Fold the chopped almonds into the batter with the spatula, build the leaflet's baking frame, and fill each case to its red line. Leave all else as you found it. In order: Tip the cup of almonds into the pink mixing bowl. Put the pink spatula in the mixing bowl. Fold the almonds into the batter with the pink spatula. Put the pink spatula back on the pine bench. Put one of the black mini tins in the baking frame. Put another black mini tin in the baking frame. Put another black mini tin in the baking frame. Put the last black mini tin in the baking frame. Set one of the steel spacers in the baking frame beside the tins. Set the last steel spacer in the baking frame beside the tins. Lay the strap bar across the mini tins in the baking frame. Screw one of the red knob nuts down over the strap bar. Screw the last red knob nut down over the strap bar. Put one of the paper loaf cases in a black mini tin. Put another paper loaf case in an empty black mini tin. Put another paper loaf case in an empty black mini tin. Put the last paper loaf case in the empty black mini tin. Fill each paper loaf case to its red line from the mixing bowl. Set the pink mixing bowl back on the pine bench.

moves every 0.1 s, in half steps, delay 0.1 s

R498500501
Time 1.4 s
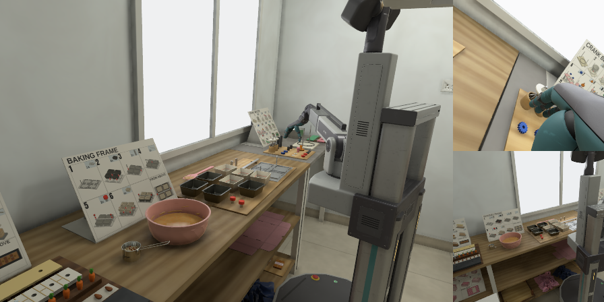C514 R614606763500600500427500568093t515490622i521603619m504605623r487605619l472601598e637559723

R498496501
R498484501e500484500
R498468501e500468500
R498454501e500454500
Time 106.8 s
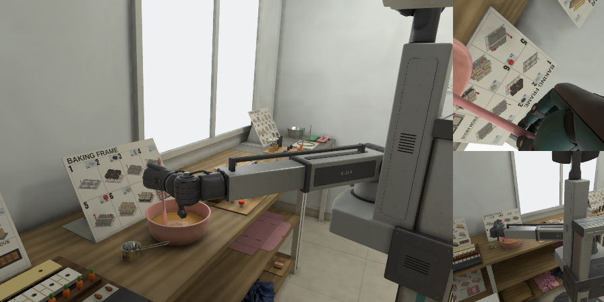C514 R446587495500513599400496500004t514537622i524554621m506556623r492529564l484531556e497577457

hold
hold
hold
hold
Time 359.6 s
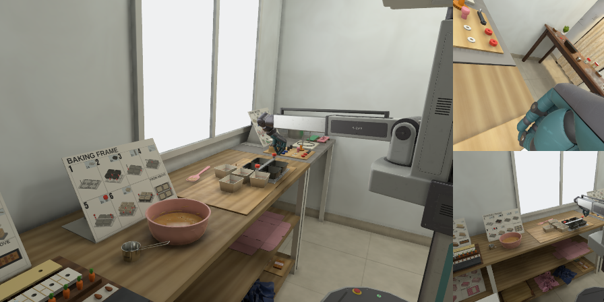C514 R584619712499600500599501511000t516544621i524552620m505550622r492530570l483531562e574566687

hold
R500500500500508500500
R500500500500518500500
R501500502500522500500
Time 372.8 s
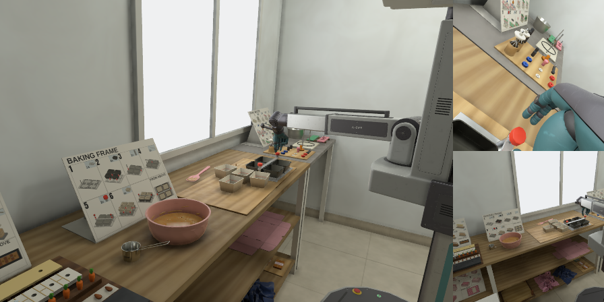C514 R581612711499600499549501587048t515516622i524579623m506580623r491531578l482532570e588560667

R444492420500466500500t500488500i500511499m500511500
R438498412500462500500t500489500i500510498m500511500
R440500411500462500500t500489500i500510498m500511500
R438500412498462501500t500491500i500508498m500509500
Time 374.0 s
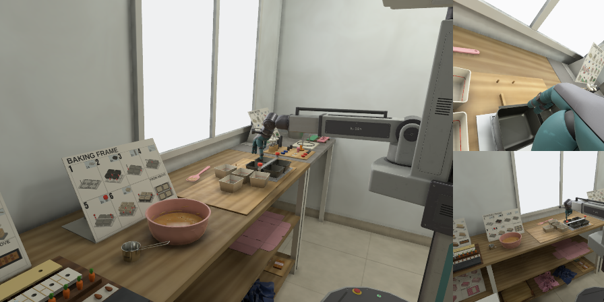C514 R544609656500600500471500596093t515493622i524601620m506602623r491531578l482532570e577557619

R439500414499462503500
R439500414498462501500
R439500414498462501500
R439500414498462501500
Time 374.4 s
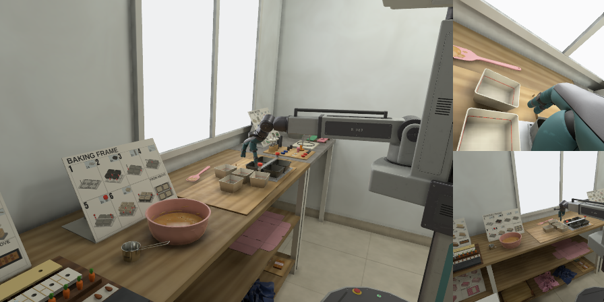C514 R531609637500600500446500584093t515493622i524601620m506602623r491531578l482532570e572557606

R439500414498462501500
R439502414498462501500
R440506417498464501500
R451528432498470501500
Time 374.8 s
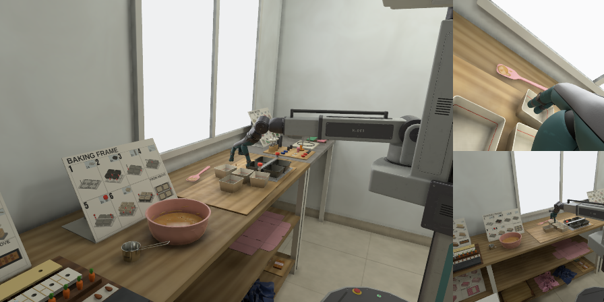C514 R516609615500600500422500563093t515493622i524601620m506602623r491531578l482532570e563558593

R465548452498478501500
R480550476498488501500
R492538493
R499520503
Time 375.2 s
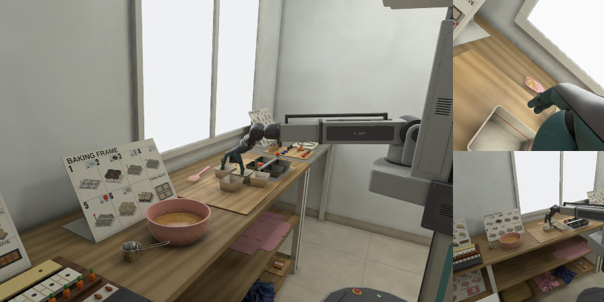C514 R509618606500600500414500552093t515493622i524601620m506602623r491531578l482532570e559566590

hold
hold
R501500502
R501502502
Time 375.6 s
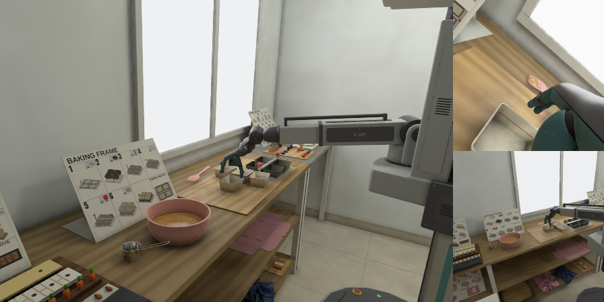C514 R509619606500600500414500552093t515493622i524601620m506602623r491531578l482532570e559566590

R503516503
R506530504
R504534505
R502528504
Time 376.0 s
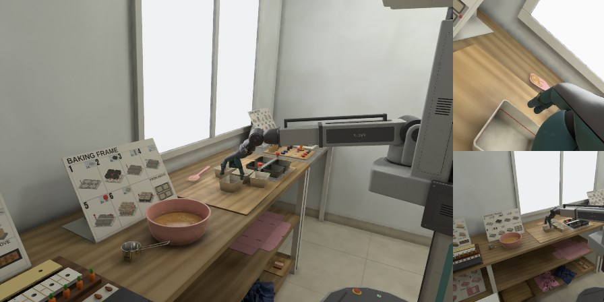C514 R510624606500600500415500552093t515493622i524601620m506602623r491531578l482532570e560571590

R501516502
hold
hold
hold
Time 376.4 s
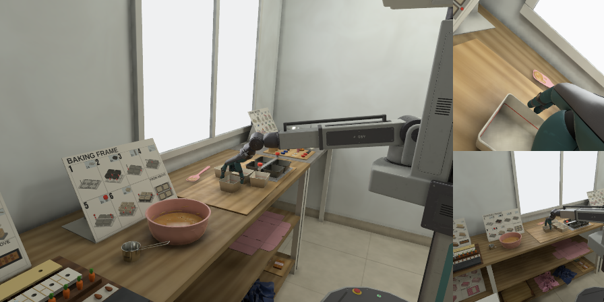C514 R510626606500600500415500552093t515493622i524601620m506602623r491531578l482532570e560572590

hold
Rt500502500i500497501m500498500
Rt500504500i500496502m500496500
hold
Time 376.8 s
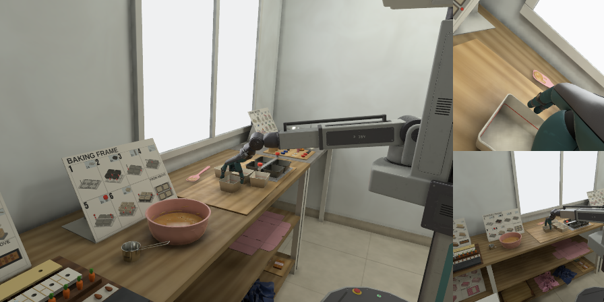C514 R510626606500600500415500552092t515494622i524599620m506601623r491531578l482532570e560572590

Rt500503499i500495501m500496499
Rt500503500i500495501m500496500
Rt500504500m500495500
Rt500502500m500494500
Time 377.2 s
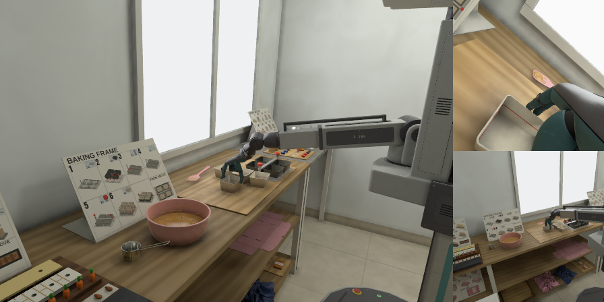C514 R510626606500600500415500552083t515498622i524594622m506596623r491531578l482532570e560572590

Rt500499500
Rt500499500m501500500
Rt500505500i500492501m500499500r500500498l501500499
R499490503502498499500t500507500r500499496l501499497
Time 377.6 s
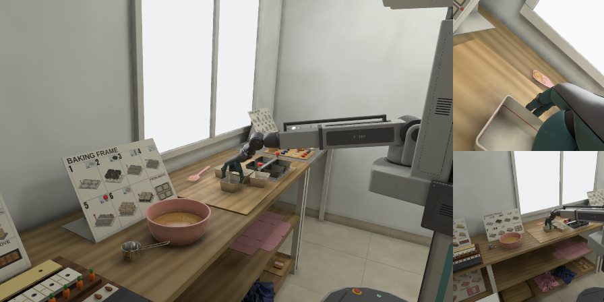C514 R510626606500600500415500552081t515497622i524593622m506593623r491531578l482532570e560572590

R499470503m500498500l501499496
R501444502t500505500r500499496l501499496
R501424502r500499496
R506414513r500499496l501500498
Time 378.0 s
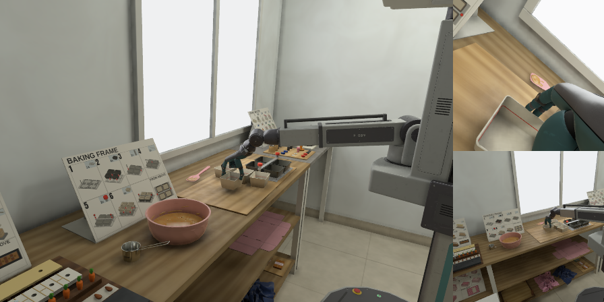C514 R510618606500600501414500551078t515499622i524591622m506593623r491530574l483531566e560563590

R515414533
R528434557
R542468582500498500500
R549492594r500500498
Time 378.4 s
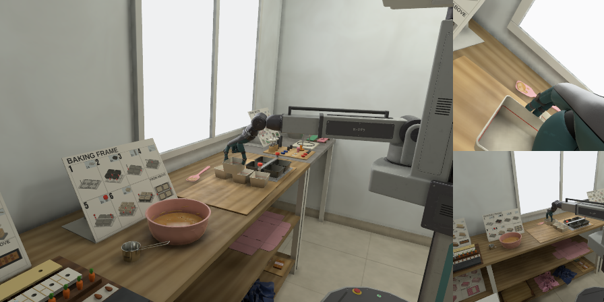C514 R514603615500600500414500551078t515499622i524592622m506593623r492530572l483531564e565552599

R551500598
R551500598
R551500598
R551500598500498500500
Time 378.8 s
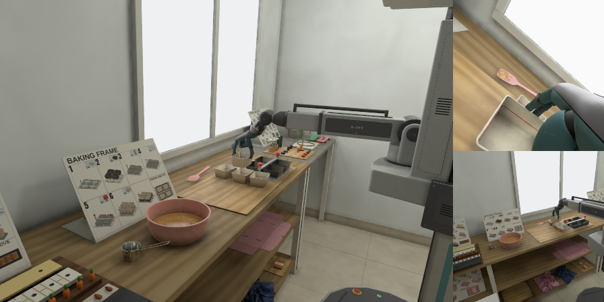C514 R525602635500600500413500550078t515499622i524592622m506593623r492530572l483531563e575552616

R551500598
R551500598
R551500598t501504500i499494501r500500498
R551500598
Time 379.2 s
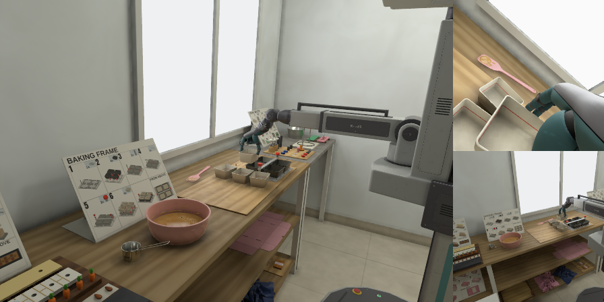C514 R535602653500600500413500549078t515499622i524592622m506593623r492530572l483531563e582552629

R550500596502498499500
R542518578
R526546547
R510564522
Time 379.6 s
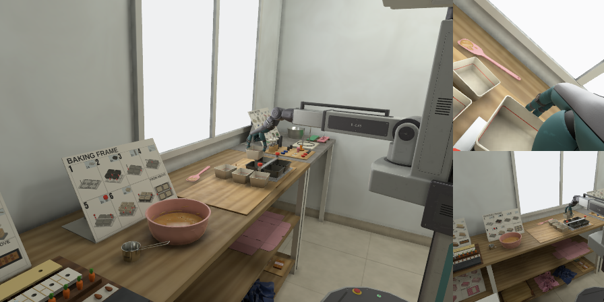C514 R546605673500600501412499548078t516499622i524592622m506593623r492530571l483531563e591556647

R503564507
R501550502
R500534500
R500520500
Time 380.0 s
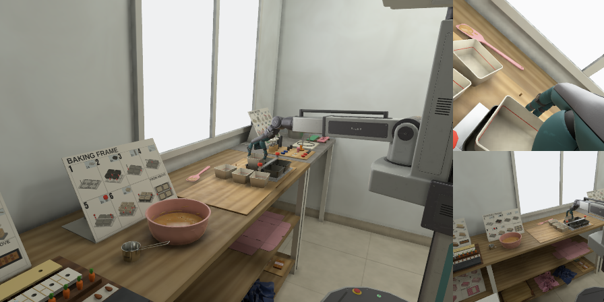C514 R546617675500600501413499548078t516499622i524592622m506593623r492530571l483531563e591565648

hold
hold
hold
R498506501497502503500
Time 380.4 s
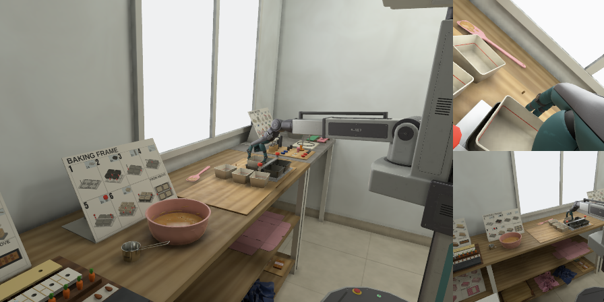C514 R546619675500600501413499549078t516499622i524592622m506593623r492530571l483531563e591566648

R498512501495504504500
R498514501495504504500
R500514500
R500510500
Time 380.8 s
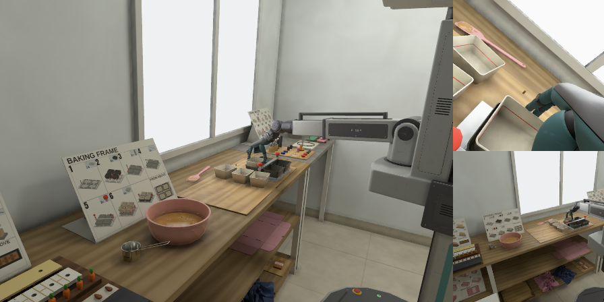C514 R546621675497600499414498550078t516499622i524592622m506593623r492530571l483531563e591568648

hold
hold
hold
R501498502t500502500i500497500m500499500r500500499
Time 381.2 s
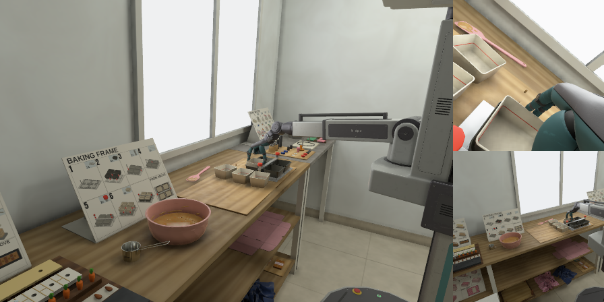C514 R546622674497600498414498550078t516499622i524592622m506593623r492530571l483531563e591569648

Rt500501500i500501500m500499500r500500501l500500501
R501496502t500499500m500501500r499500500l499500500
R498492501r500500499l501500500
R496474500t500498500i499500500m500501500r500500499l501500500
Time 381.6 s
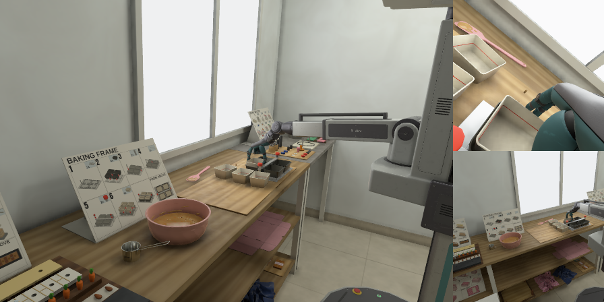C514 R546621675497600498414498550080t516499622i524594622m506593623r492530572l482531564e591569648

R486460493t500498500i500501500m500502500l501500500
R453474475500504500500t500495500i500505499m500505500
R419496458502508499500t500493500i500508498m500508500r500501503l500500502
R401510451501508497500t500495500i500507498l500500504
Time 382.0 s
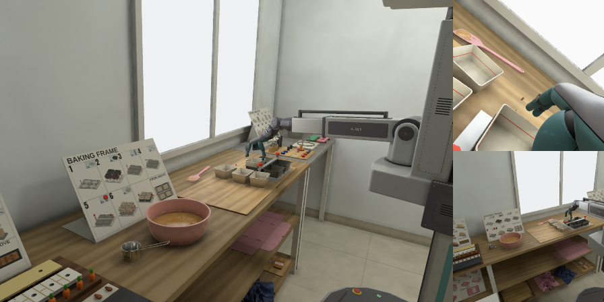C514 R539616671497600498415498552088t515494622i524597621m506597623r492530572l483531563e582564643

R400512449501508497500t500499500l500500505
R400510449502508499500t500502500i500501500r499501503
R402510450502508499500
R414510456500506500500r500500502l500501502
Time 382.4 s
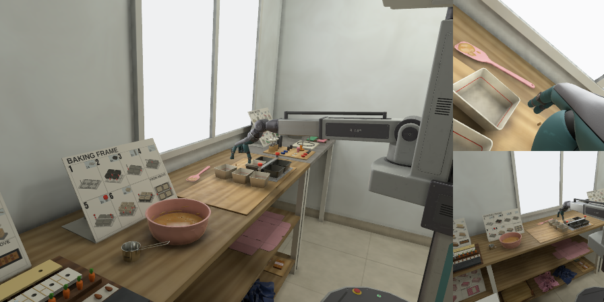C514 R520618661499600500418499557093t515491622i524602620m507602623r492531576l482531567e567565636

R428508463500506500500r500500501l500501502
R452504476
R474502486l500501502
R491500495
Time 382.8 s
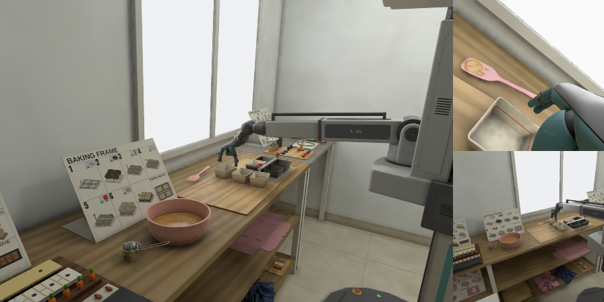C514 R504620653500600500420500560093t516493622i524602620m507602623r491531578l482531569e551567628

hold
hold
R502514504500502500500
R502530504
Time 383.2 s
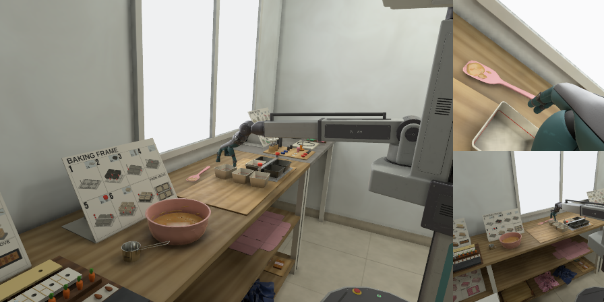C514 R503620652500600500420500560093t516493622i524602620m507602623r491531578l482532570e550568628

R502532504
R503526503
R503516501
hold
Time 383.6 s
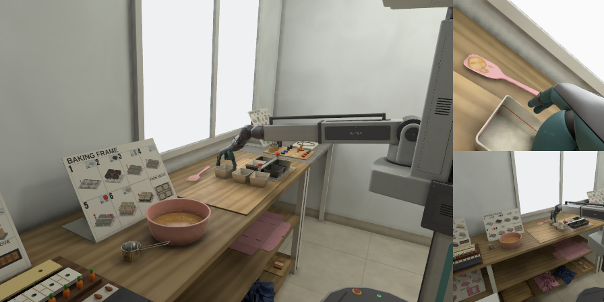C514 R503626652500600500421500561093t516493622i524602620m507602623r491531578l482532570e550572628

hold
hold
hold
Rt499501500i500498501m500498500
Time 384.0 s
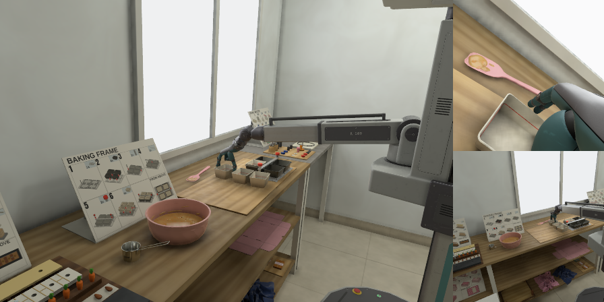C514 R503626652500600500421500561093t516493622i524602620m507602623r491531578l482532570e550573628

Rt499504500i500496501m500495500
Rt500504500i500496501m500495500
Rt500504500i500497501m500495500
Rt500504500i500499500m500495500
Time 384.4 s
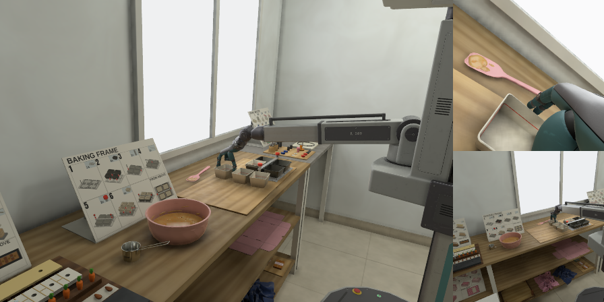C514 R503626652500600500421500561086t515496622i524598621m506597623r491531578l482532570e550573628

Rt500504500m500495500
Rt500504500i500497501m500495500
Rt500499500i500496501m500499500
Ri500495501
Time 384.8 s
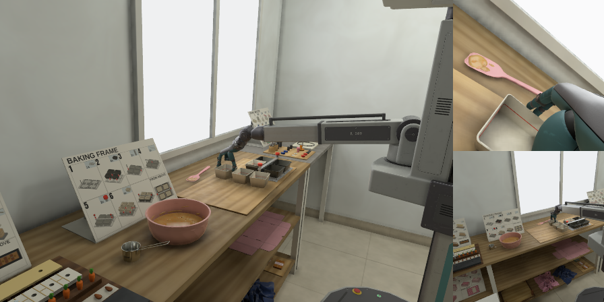C514 R503626652500600500421500561081t515499622i524596621m506594623r491531578l482532570e550573628

Ri500495501
Rt500505500i500499500m500498500
Rt500507500m500497500r500499496l501500497
R501496502t500508500i500499500m500496500l501499497
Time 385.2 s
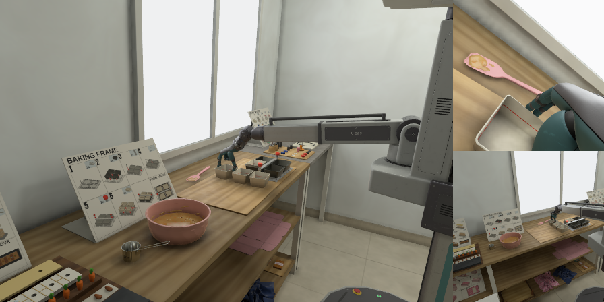C514 R503626652500600500421500561080t515498622i524594622m506593623r491531578l482532570e550573628

R499478503i500496501m500495500r500499496l501499496
R499454503r500499496l501500497
R501430502r500499496
R508416507
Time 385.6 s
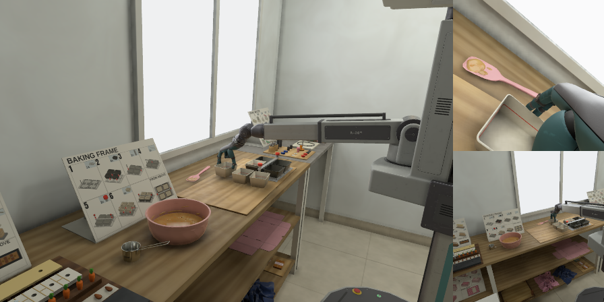C514 R503620652500600500421500561078t515500622i524594622m506593623r491530574l482531565e550565628

R532428527500498500500r500500497l501500499
R559450552500496500500
R577476568500496500500
R584492574500494500500
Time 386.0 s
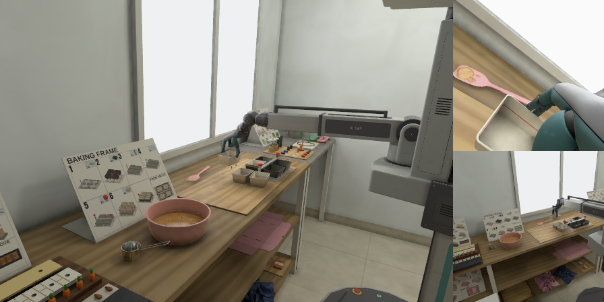C514 R509607657500600500420499560078t515500622i524594622m506593623r492530572l483531564e556556632

R587500575500494500500
R587500575500494500500
R587500575499494498500
R587500575499494498500
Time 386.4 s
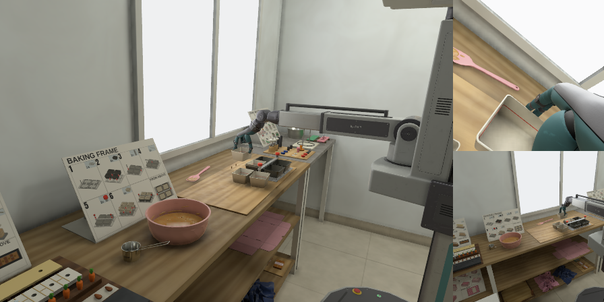C514 R530606675499600500417499556078t515500622i524594622m506593623r492530571l483531563e577555649

R587500575500496500500
R586500573500496500500
R586500573500494500500
R583504572500494500500
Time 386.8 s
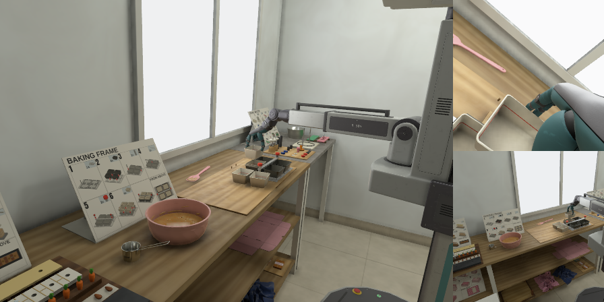C514 R546606688499600500415499553078t515500622i524594622m506593623r492530571l483531563e590555659

R569516561501496497500
R551530545501498497500
R527544525
R509552509500500500500
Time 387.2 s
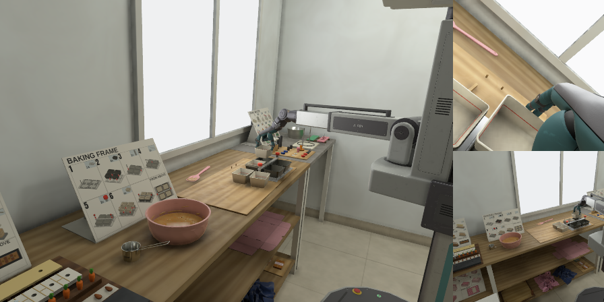C514 R562610702500600500413499550078t515500622i524594622m506593623r492530571l483531563e603560672

R500544500
R500528500
R500514500
hold
